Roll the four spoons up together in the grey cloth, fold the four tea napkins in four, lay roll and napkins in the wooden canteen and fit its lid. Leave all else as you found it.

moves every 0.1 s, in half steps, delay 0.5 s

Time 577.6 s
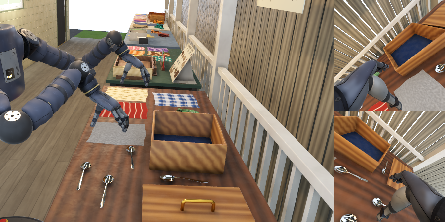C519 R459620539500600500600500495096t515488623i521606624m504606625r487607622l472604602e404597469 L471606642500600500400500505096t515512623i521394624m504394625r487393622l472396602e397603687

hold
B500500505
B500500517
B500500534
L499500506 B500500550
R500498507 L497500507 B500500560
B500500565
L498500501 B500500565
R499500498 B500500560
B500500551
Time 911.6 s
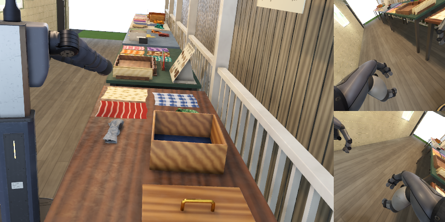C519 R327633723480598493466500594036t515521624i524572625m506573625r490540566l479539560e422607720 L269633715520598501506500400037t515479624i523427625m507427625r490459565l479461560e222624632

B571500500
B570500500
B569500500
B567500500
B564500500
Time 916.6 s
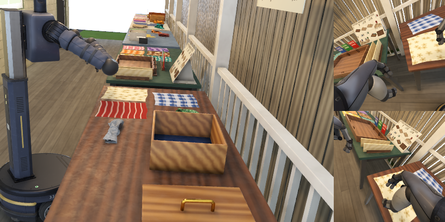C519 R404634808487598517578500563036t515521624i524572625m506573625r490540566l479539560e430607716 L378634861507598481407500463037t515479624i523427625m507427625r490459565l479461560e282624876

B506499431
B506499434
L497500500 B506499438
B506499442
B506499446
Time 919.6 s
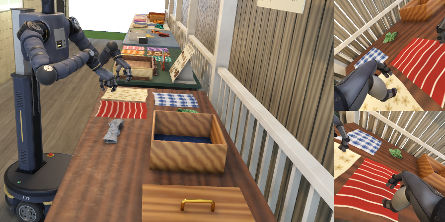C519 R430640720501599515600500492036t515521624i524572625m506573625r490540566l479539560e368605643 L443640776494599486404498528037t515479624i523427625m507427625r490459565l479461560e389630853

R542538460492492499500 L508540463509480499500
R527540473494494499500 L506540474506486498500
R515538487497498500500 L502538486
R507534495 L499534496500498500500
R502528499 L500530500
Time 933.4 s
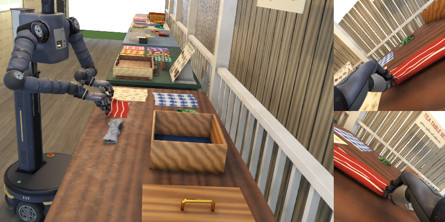C519 R431663697548588503588452507000t515541624i523546624m504550626r490543556l478542551e334612635 L427663756548588504413548494000t514459625i524449626m505454624r490457556l478458551e380643833

hold
hold
Lm500505497
Rt502510496i499500500m501496497r500499502l500499501 Lt502487495i498505498m501499499r500501502l500501501
Rt501497499i501510501m502508499r500499503l501498505 Lt501502498i500494500m501488501r500502506l501502505
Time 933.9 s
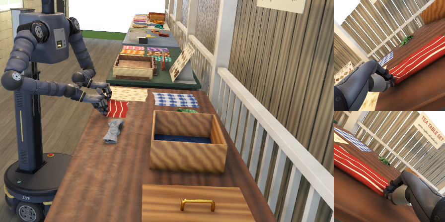C519 R428665697551586503586449506000t514541624i523546624m504550626r490543556l478542551e331613636 L424665756550586504414550494000t514459625i524449626m505454624r490457556l478458551e378643833

Rt500488500i501517501m502515499r500498508l501498508 Lt501512499i500486500m501484501l501502507
Rt500486501i501513500m501515500r500499505 Lt500515499i500486499m500483501l501502506
Rt500488501i500514500 Li499488499m500489501r500500502l500501504
Rt500495500i500506500r500500502l500500502 Lt500506500i499495500r500500502l500500502
Rm500501500 Li499499500r500500502l500500502
Rr500500502 Li500501500r500500502
Rm500499500r500500502 Lt500499500r500500502
Rt500498501 Lr500500502
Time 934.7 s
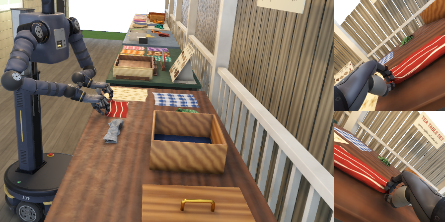C519 R428665697551586503586449506014t515532624i524560625m506562625r490541563l479539558e331613636 L424665756550587504414550494013t515467624i524438626m506440624r490459562l479461557e378643833

hold
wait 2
R493496500501500502500 L494498499498500501500
R486492500501500504500 L486494498498500504500
R480486500500500507500 L480486497499502506500
R480478500499498508500t500501500 L478478496499502508500e485506496
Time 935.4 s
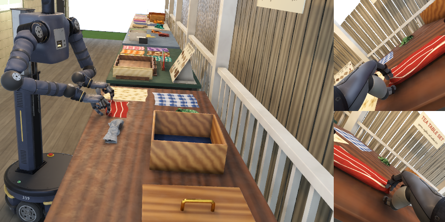C519 R428665697551586503586449506022t515529624i524566625m506566625r490541566l478539560e331613636 L424665756550587504414550494023t515472624i524434625m506434625r490459566l478461560e378643833

R487466499498494514500 L483466497499506513500e477508495
R494456499498492518500 L492456499500510517500e477508495
R498452501497488520500 L503452500500512520500e487506492
R501452502495482521500 L510454500501516522500e508500494
R507460503494476519500 L517462500504522519500
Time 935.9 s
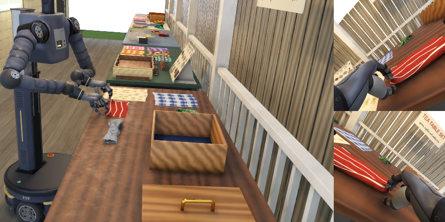C519 R425664697548588504588452506024t515527625i524566625m506566625r490541566l478539560e330610634 L421663755548588503412548494023t515472624i524434625m506434625r490459566l478461560e377644833

R509470506494472516500 L524470500505528514500
R510478507495470513500 L529476499504530512500
R512480506494470512500 L530480498504530512500
R512482506494470512500 L532482497505530511500
R512482506494470512500 L531482495505530511500
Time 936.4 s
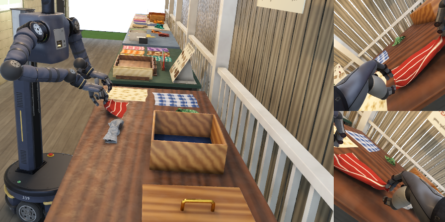C519 R423651697531595505593469519023t515528625i524566625m506566625r490541566l478539560e334599628 L420651754531595499405531506023t515472624i524434625m506434625r490459566l478461560e374645831

R512482506494468512500 L532482497504530512500
R512482506495468511500 L530482498504532512500
R510484507495470511500 L530484498505532511500
R510484507493470510500 L529484496505530511500
R510484507493470510500 L529484496504528512500
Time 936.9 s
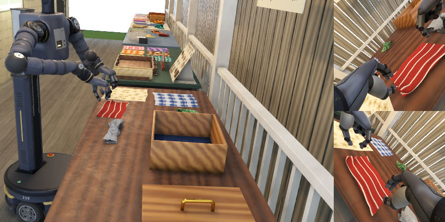C519 R426645698517598506587482546023t515528625i524566625m506566625r490541566l478539560e341590626 L428645754518598497408518534023t515472624i524434625m506434625r490459566l478461560e385640835

R510484507495472511500 L528484497504526512500
R507488507496478508500 L523486498503522508500
R505490504496484505500e521490505 L516490498502516506500
L506494498
R500498500
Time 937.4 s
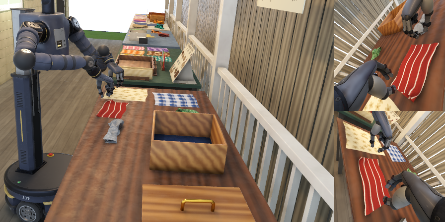C519 R429641700506600503570494571023t515528625i524566625m506566625r490541566l478539560e350585627 L436641753507600498421506561023t515472624i524434625m506434625r490459566l478461560e396632838

hold
L500500500
R498502501500498500500t500496500i500504500m500504500 L502502499500502500500t500505500i500495500m500495500
R496504505500492500500t500494500i500506500m500506500 L505504494500512500500t500506500i500494500m500494500
R494508512500486500500m500506500 L511508487500522500500
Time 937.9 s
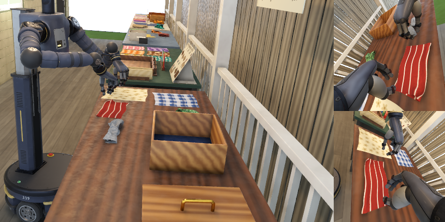C519 R430638701500600500559500581023t515528625i524566625m506566625r490541566l478539560e357583629 L440638752500600500430500572023t515472624i524434625m506434625r490459566l478461560e403627838

R492512516500480500500 L517512483500528500500
R490514517500478500500 L518514480500532500500
R488514518500478500500 L518514480500534500500
R487512517500478500500 L518512480500534500500
R487514517500478500500 L519512479499532498500
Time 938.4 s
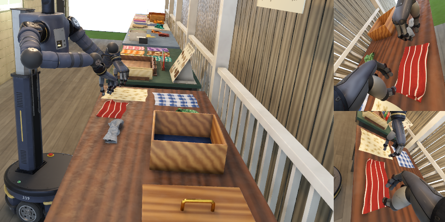C519 R429639702500600500556500583031t515524625i524570625m506570625r490541566l478539560e358583629 L441639751500600500435500576032t515476624i524430625m506430625r490459566l478461560e403627838

R488514518500478500500 L519514479499532498500
R490514520500476500500 L519514479500534500500
R490514520500476500500 L518516477500534500500
R492520523500478500500 L515520472500532500500
R493524527500482500500 L509524469500528500500
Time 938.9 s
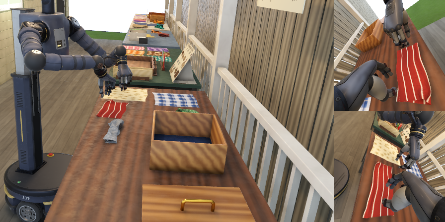C519 R426642707500600500537500593035t515522625i524572625m506572625r490541566l478539560e361586631 L446642746500600500462500592034t515478624i524428625m506428625r490459566l478461560e407624836

R499530533498486501500 L502528462500522500500
R504536539498490501500 L496534456500514500500
R506538543500492500500 L495538455500510500500
R506538540500494500500e531514527 L494538457502510499500
R504538534500496500500e525514524 L494538465502508499500
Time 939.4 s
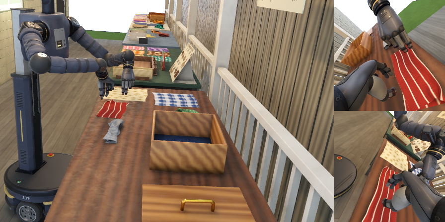C519 R424647712500600500518500598035t515522625i524572625m506572625r490541566l478539560e365589634 L450647739500600500490500599034t515478624i524428625m506428625r490459566l478461560e412620829

R503536525499498498500 L496536474
R500534514 L495534486500502500500
R501528504 L497530495
R501522502 L500524500
R500516500 L500516500
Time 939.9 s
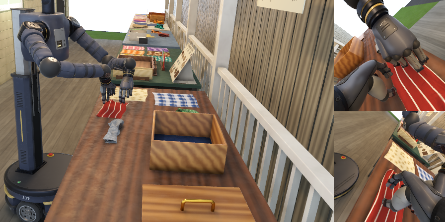C519 R425658723499600499507501600035t515522625i524572625m506572625r490541566l478539560e374595641 L450657727500600501506499600034t515478624i524428625m506428625r490459566l478461560e413621818

L500508500
hold
R500500500
hold
hold
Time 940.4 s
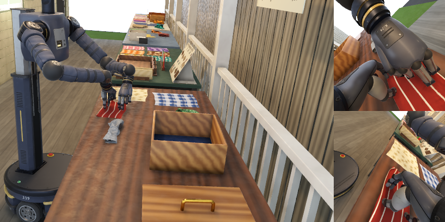C519 R425666726500600499507501600035t515522625i524572625m506572625r490541566l478539560e376599645 L449666724500600501507499600034t515478624i524428625m506428625r490459566l478461560e412623813

R500502500 L500502500
L500506500
R500502500 L498508501
R500504500 L498508501
L501508502
R498502501500498500500 L501510502500500500500
R500504500 Lm500499501
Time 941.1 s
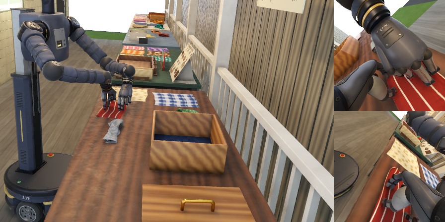C519 R425666726500600499507501600035t515522625i524572625m506572625r490541566l478539560e375600645 L449666724500600501507499600034t515478624i524428625m506428625r490459566l478461560e411623813

R502506499 L500510503
R500506500 Lt500501501i500499501m500498501
hold
Rt500500499
Li501498500m501498501
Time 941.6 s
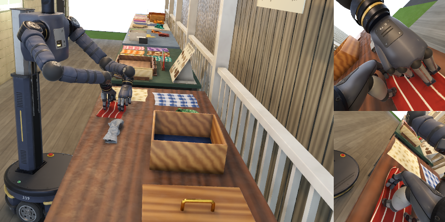C519 R425667726500600499506501600035t515522625i524572625m506572625r490541566l478539560e375600645 L449667724500600500507500600034t515478624i524429625m506429625r490459566l478461560e411624813

Rt500507499i500497500m500496500 Lt500495500i500504500m500503501
Rt500505500i500496500 Lt500494500i500505500m500504500
R500506497m500496500 Lm500505500
Rt500503500i500496500m500496500 L501510502t500494500i500505500m500505500
Rt500503500i500496500m500496500 Lt500494500i500505500m500505500
R500508497t500503500m500496500 Lt500494500i500505500m500505500
Rt500503500i500496500m500496500 Lt500494499i500506500m500505500
Rt500504500i500496500m500496500 Lt501494499i500506500m500505500
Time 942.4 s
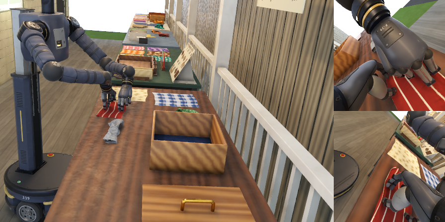C519 R425667726500600499506501600028t515526624i524570625m506569625r490541566l478539560e375601645 L449667724500600500507500600030t515476625i524431626m506431625r490459566l478461560e411624813

Rm500496500 Lt501494500i500506500m500505500
Rt500504500i500496500m500496500 Li500506500m500505500
Rt500504500i500496500m500496500 Lt500496500i500506500m500505500
Rt500504500m500495500 L501512504t500494500i500506500m500505500
Rt500505500i500496500m500495500 Lt500493499i500507499m500506499
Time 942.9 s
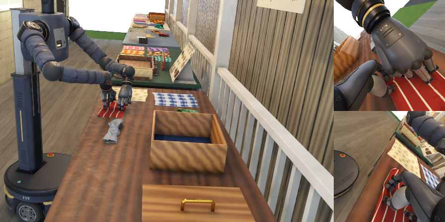C519 R425667726500600499506501600020t515529624i524565625m506564625r490541566l478539560e375601645 L449667724500600500507500600016t514469625i524438626m506438625r490459566l478461560e411624813

Rt500506500i499495500m500495500 Lt500497499i500507498m500501499
R502506499t500501500m500494500 Lt500492498i499504499m500504499
R500508497i499494500m500494499 Lt501485495i498507497m499507497r500500498l501500498
Ri500493500m500493499 Lt502479493i497509496m499510496r500500497
R500508497t500503499i500493499m500499499 Lt502477492i497510496m499511495l501499497
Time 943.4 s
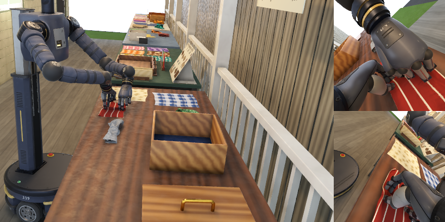C519 R425667726500600499506501600013t515532625i524560625m506558625r490541566l478539560e375601645 L449667724500600500507500600005t515464625i524446626m507443626r490459566l478461560e411624813

Rt501510498i499496498m499496498 L501510502t502479492r500500497l501500497
Rt502518495i498495497m499493496r500500498l501500498 Lr500500497
Rt502524493i498492497m499490496r500500497 Ll500500498
Rt503525492i498491497m499490495l501500497 Lm499509496r500500497l500500498
Rt503519494r500500497 Ll500500498
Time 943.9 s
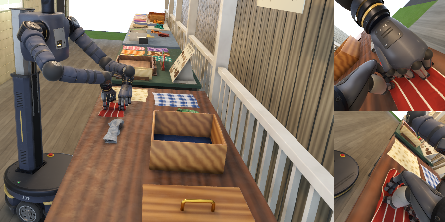C519 R425667726500600499506501600011t515529626i524556626m507554626r490541566l478539560e376600645 L449667724501600500507500600001t515462625i525448626m506445626r490459564l479461559e411624813

Rr500500497l501500497 Lr500499497l500499498
Ll500499498
R499508498r500500497l500500498 Lr500499498l500499498
Rl500500498
Rr500501497l500500498 Lr499499499l500499499
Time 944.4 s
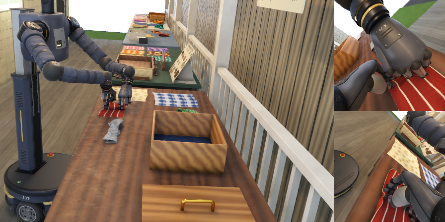C519 R425667726500600499506501600000t513536624i523551625m506551625r490540563l479539558e376600645 L449667724500600501507499600000t515462625i525448626m507445625r490460560l479461555e411624813

Rl500501498 Lr499499499l500499499
R499506498r500501498l500501498
Rr500501498 Lr500499499
R499508498l500501499
Rr499501499
Rr499502499l500501499
hold
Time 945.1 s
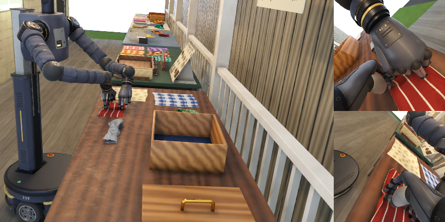C519 R425667726500600499506501600000t513536624i523551625m506551625r490541558l479540553e376600645 L449667724500600501507499600000t515462625i525448626m506445625r490458556l478459551e411624813

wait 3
R499500498 L501502502
R499492498 L502494503
R502484499 L503484500
R500474500 L503472500
R499464498501502502500 L501464502
R499460498 L501460502
R500458500 L502456499
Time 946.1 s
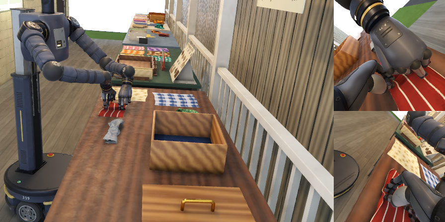C519 R425667726500600499506501600000t513536624i523551625m506551625r490543556l478542551e375600645 L449667724500600501507499600000t515462625i525448626m506446625r490457556l478459551e411624813

R502456499 L503454498
R504454495 L505454497
R503454493 L505452494
R504454492 L506452491
R506454491 L506456491
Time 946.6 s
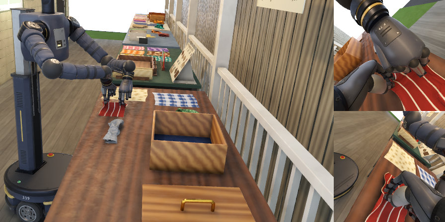C519 R425658725499600499507501600000t513537624i523551625m506551625r490543556l478542551e375597644 L449658724500600501507499600000t515461625i525447626m506447625r490457556l478459551e413621814

R507454490e501476492 L507456490
R506456488e501474492 L509456489
R507458483 L508458484
R509462479 L509460479
R511468470 L511466470
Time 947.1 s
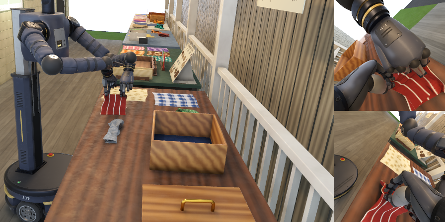C519 R427645724499600499507501600000t513537624i523551625m506551625r490543556l478542551e376592642 L450645723500600501507499600000t515461625i525447626m506447625r490457556l478459551e417617813

R512474465 L513476463
R512484459 L514486461
R511494457 L514492458
R511498460 L512496459
R510500463 L510500463e505474469
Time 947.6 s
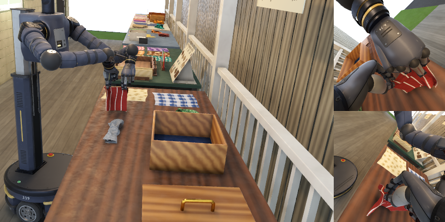C519 R429633719499600499507501600000t513537624i523551625m506551625r490543556l478542551e376586639 L453633718500600501507499600000t515461625i525447626m506447625r490457556l478459551e421610807

R508502470 L508502470e506474478
R506500478 L508498477e504478482
R504500482 L506498484e503482488
R502500486 L503500488e504484492
hold
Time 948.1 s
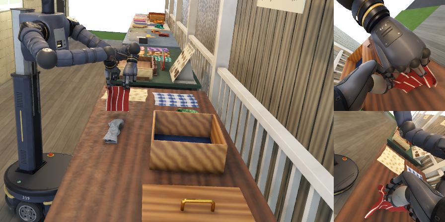C519 R432630708499600499507501600000t513537624i523551625m506551625r490543556l478542551e372584637 L456630706500600501507499600000t515461625i525447626m506447625r490457556l478459551e422604796

hold
R500500500
hold
hold
hold
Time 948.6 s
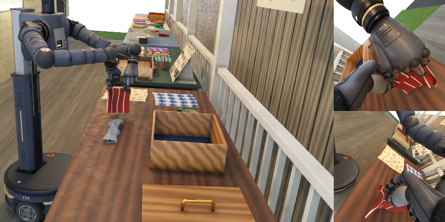C519 R434630702499600499507501600000t513537624i523551625m506551625r490543556l478542551e370584635 L458631701500600501507499600000t515461625i525447626m506447625r490457556l478459551e423598791

hold
hold
hold
hold
hold
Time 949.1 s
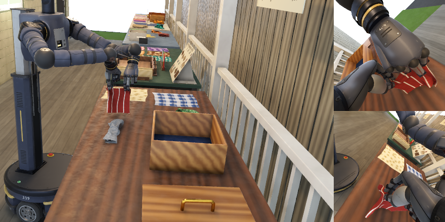C519 R434630702499600499507501600000t513537624i523551625m506551625r490543556l478542551e370584635 L458631701500600501507499600000t515461625i525447626m506447625r490457556l478459551e424597791

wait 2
R499502506493500500500 L500502503493500500500
R500504510486500500500 L500504507486500500500
R502506513478500501500 L502506513480500502500
R502506516474500501500 L502508516475500503500
R499508516474500501500 L502508516472500503500
R500508517473500500500e536480523 L500510514471500501500
R500510517471500501500 L502512516471500501500
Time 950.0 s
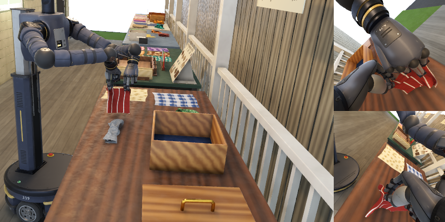C519 R434631702499600497507503600000t513537624i523551625m506551625r490543556l478542551e371583636 L458631701500600499507501600000t515461625i525447626m506447625r490457556l478459551e423599792

R501510519470500502500 L501512519472500503500
R500512524471500501500 L502512523472500503500
R501514529474500501500 L503516528472500503500
R501516532477500502500 L501516532477500502500
R501518536481500501500 L503518535483500500500
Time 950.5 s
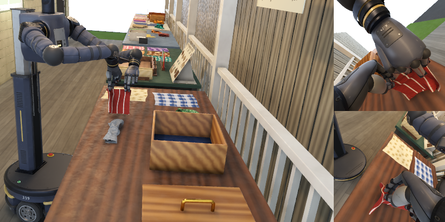C519 R434633706498597474507526596000t513537624i523551625m506551625r490543556l478542551e380580641 L458633704498597475507525597000t515461625i525447626m506447625r490457556l478459551e420610803

R501516536490500500500 L501518536490500500500
R501516536496500501500 L500516534496500501500
R501514532 L502512530497500500500
R500512527 L503512528
R501508522499500498500 L502510523498500501500
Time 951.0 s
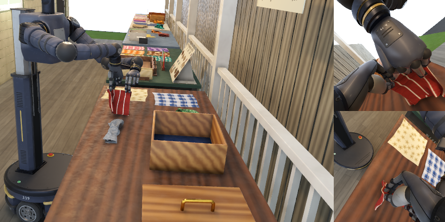C519 R435636712496586450506550586000t513537624i523551625m506551625r490543556l478542551e391577652 L458636710496588452506548587000t515461625i525447626m506446625r490457556l478459551e413621812

R501506519 L500508517
R500504510
L501500502
hold
hold
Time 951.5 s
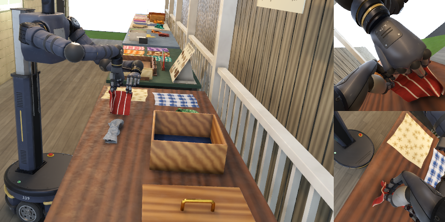C519 R435640721496583445506555583000t513537624i523551625m506551625r490543556l478542551e397579660 L459640719497585447506553584000t515461625i525447626m506446625r490457556l478459551e409626818

hold
hold
R499506506 L499506506
R498512511 L500512510
R500514517 L500516517
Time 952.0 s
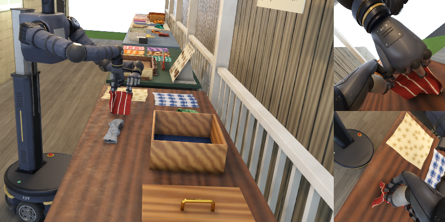C519 R435641723496583445506556583000t513537624i523551625m506551625r490543556l478542551e398580662 L459641721496584446505554584000t515461625i525447626m506446625r490457556l478459551e408626820

R502514523500498500500 L502516523
R501514532e513502525 L503514532
R501510539 L502510538
R502508540 L502508540
R502508540 L502508540
